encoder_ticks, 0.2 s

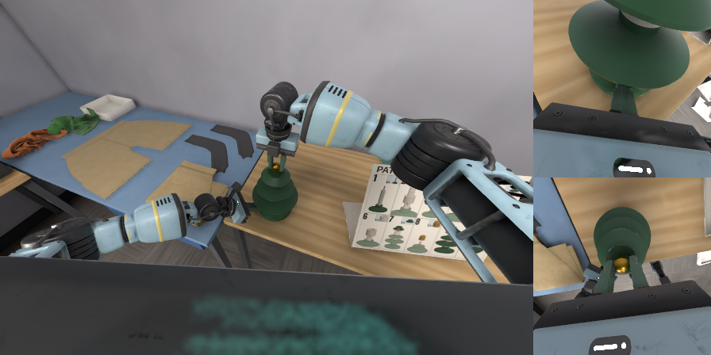R joints 95 8 -85 73 -97 93 82, 505 -7 1032, 2 -1 -100, -29 -96 0, 26. L joints 54 38 -80 91 -109 18 -21, 475 55 829, 39 -73 -56, -88 -47 0, 0. Torso joints 509. Base. Head 3 49. Camera 101 4 1432, 66 3 -75, 5 -100 0
3127,2142,1084,2884,945,3107,2977,26,2662,2476,1141,3081,813,2249,1812,0,509,0,0,2048,2081,2602

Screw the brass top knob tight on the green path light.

3127,2141,1085,2881,943,3107,3004,0,2661,2470,1138,3071,811,2254,1812,0,508,0,0,2048,2081,2602
